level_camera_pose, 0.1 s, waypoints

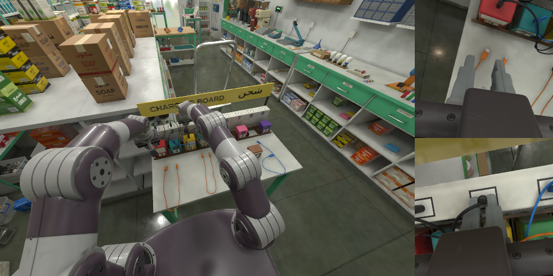R -140 601 673, -15 86 49, 96 0 29, 11. L -276 538 432, -14 93 33, 92 0 40, 26. Base. Camera 772, 0 74 67, 100 0 0
R465650418485586549596500529011 L431635358486593533592500540026 B500500500

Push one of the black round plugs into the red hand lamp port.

R465652418486586548596499529000 L431635358486593533592500539026
